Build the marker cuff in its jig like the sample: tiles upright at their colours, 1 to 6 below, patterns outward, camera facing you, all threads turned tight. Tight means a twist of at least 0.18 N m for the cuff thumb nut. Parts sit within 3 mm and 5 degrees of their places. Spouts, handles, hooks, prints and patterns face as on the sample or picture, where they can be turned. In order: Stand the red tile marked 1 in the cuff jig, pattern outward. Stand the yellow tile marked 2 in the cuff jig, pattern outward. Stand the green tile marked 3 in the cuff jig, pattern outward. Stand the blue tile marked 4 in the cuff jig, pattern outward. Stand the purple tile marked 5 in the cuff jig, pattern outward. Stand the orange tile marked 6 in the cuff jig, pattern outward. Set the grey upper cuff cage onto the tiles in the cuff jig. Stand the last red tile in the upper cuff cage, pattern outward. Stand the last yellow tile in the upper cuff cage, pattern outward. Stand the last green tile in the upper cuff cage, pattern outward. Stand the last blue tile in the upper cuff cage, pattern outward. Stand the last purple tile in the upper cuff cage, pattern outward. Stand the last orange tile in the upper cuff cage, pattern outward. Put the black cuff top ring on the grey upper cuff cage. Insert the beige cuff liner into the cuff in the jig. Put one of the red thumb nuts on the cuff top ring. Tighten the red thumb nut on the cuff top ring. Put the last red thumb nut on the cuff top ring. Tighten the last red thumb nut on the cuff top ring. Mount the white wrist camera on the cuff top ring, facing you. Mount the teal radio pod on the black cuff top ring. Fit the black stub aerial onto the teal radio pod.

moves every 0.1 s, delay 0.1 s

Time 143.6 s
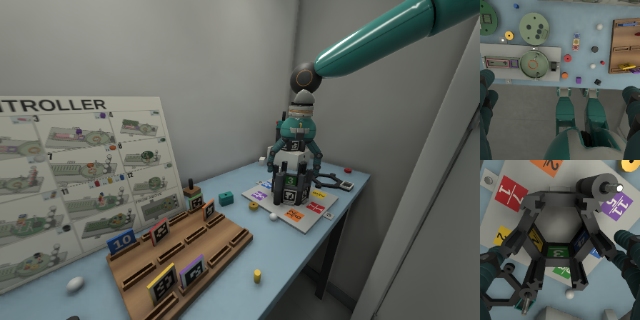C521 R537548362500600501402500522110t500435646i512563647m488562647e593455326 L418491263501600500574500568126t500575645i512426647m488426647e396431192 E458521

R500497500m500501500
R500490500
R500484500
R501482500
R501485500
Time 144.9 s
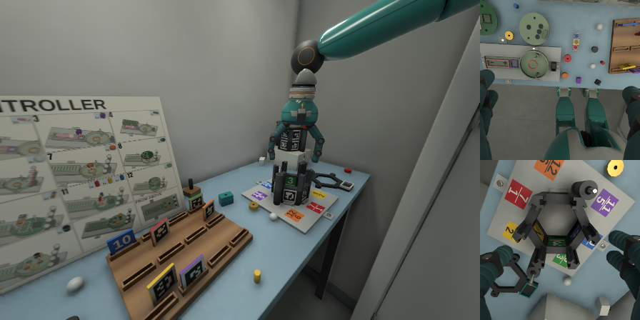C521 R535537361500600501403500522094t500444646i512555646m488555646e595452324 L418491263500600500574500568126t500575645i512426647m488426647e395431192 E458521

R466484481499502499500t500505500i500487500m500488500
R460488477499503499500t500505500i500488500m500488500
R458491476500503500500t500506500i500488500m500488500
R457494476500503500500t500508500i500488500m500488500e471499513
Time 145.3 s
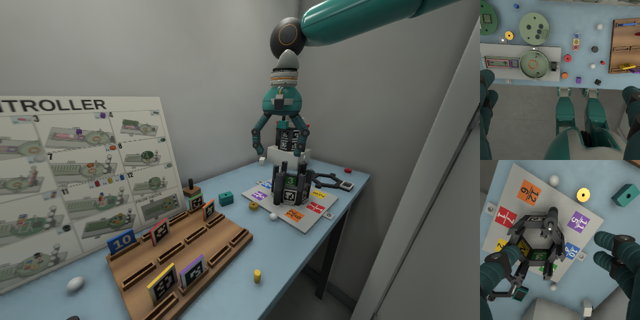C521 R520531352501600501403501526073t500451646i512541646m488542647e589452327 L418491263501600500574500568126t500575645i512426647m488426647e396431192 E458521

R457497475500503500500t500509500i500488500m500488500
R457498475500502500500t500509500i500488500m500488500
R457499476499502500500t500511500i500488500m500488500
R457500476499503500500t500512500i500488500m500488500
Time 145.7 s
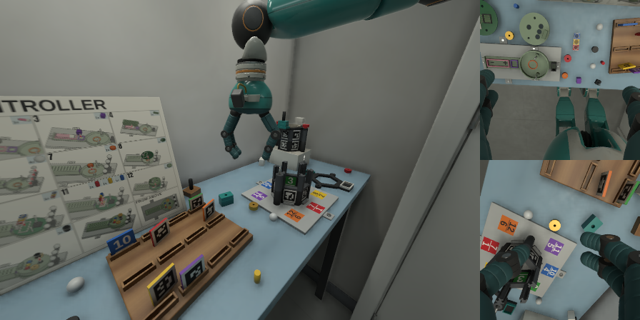C521 R500529341501600501404501530049t500461646i512527647m488527647e574453333 L418491263500600500574500568126t500575645i512426647m488426647e396431192 E458521

R457502476500503500500t500512500i500495500m500495500
R457504476500503500500t500512500i500495500m500495500e456504505
R457506476500503500500t500512500i500497500m500496500e455504502
R458509476500503500500t500504499i500495499m500495499e455507499
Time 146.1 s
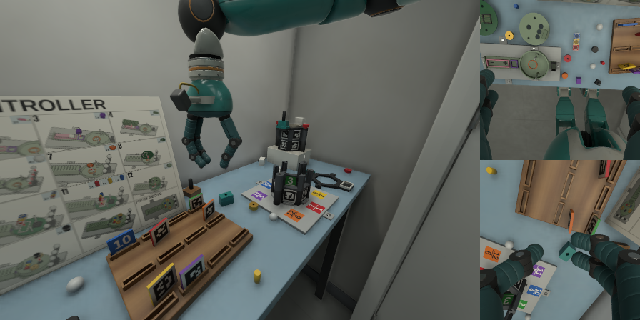C521 R481531330502600501406501534026t500476646i512518647m488519647e555456336 L418491263500600500574500568126t500575645i512426647m488426647e396431192 E458521

R459513477500502501500t500502500i500498500m500498500e456510497
R461520478500502501500t500504499i500497499m500497499e458514495
R466528481500502500500t500512496i500493497m500492497e462518494
R474533487500502500500t500501500i500501500m500499500e470520494
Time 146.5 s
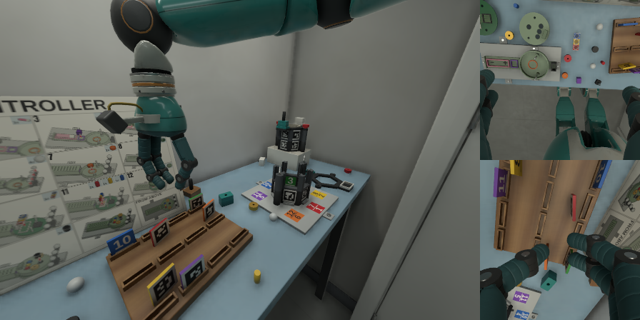C521 R463538320501600501407501538016t500482645i512515646m488515646e535460335 L418491263500600500574500568126t500575645i512426647m488426647e396431192 E458521

R484535492t500499501m500503501e480521495
R493528496i500504502e491516497
R498518499500500501500
R501510500
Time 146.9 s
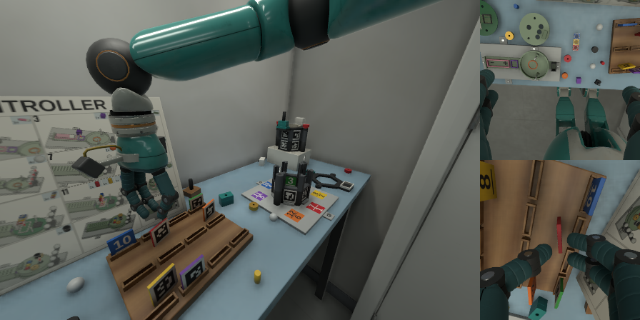C521 R457551317502600501408501539015t500483645i512516646m488516646e525468332 L418491263500600500574500568126t500575645i512426647m488426647e396431192 E458521

R500502500
hold
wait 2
R500506501
R500512501499500501500
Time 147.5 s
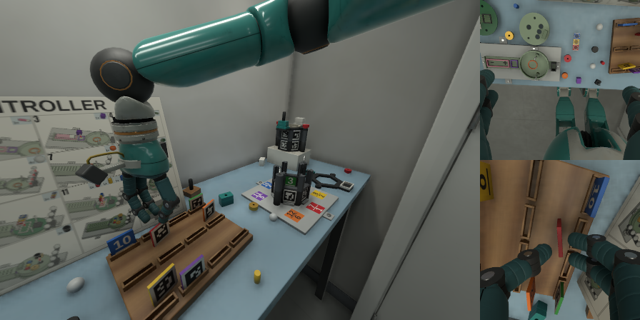C521 R457553317501600501408501539016t500483645i512516647m488516646e525470332 L418491263501600500574500568126t500575645i512426647m488426647e396431192 E458521

R501513500
R500510501
R500507500
R500503500
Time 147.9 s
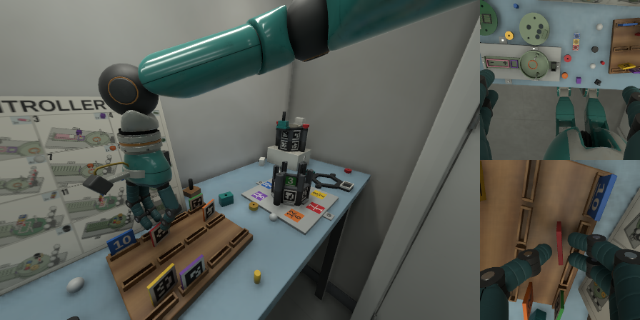C521 R457558317500600500408500539016t500483645i512516647m488516646e525473332 L418491263501600500574500568126t500575645i512426647m488426647e396431192 E458521

hold
hold
Rt500504500i500496500m500496500
Ri500495500m500495500
Rt500504500i500495500
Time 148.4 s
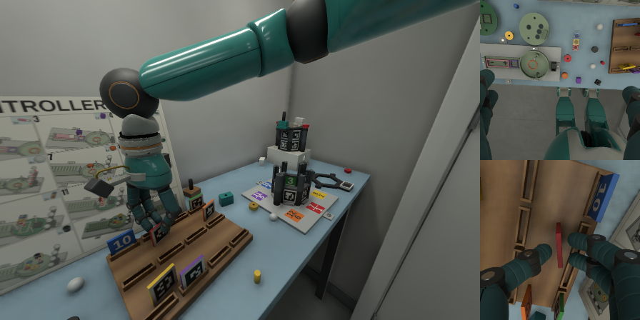C521 R457559317500600500408500539015t500484645i512515647m488516647e525474332 L418491263501600500574500568126t500575645i512426647m488426647e396431192 E458521

Rt500504500i500495500m500495500
Rt500504500i500495500m500495500
Rt500504500i500495500m500495500
Rt500499500i500494500m500495500
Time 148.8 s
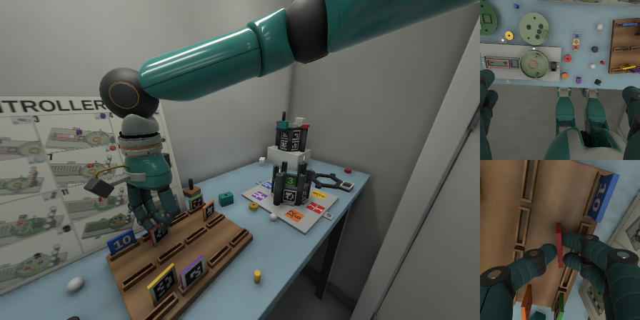C521 R457559317500600500408500539004t500489645i512510647m488510647e525474332 L418491263501600500574500568126t500575645i512426647m488426647e396431192 E458521

Rt500511495i500491496m500491496
Rt500524486i500482490m500483490
Rt500533478i500477485m500477486
Rt500531479i500477486
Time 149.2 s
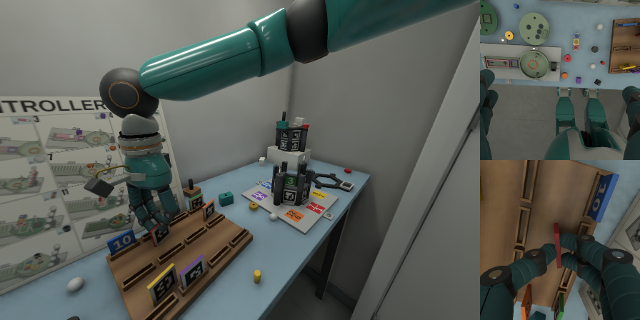C521 R457558317500600500408500539000t500490645i512506647m488507646e525474332 L418491263501600500574500568126t500575645i512426647m488426647e396431192 E458521

Ri500476486m500477487
Rt500530481
hold
hold
R500491500
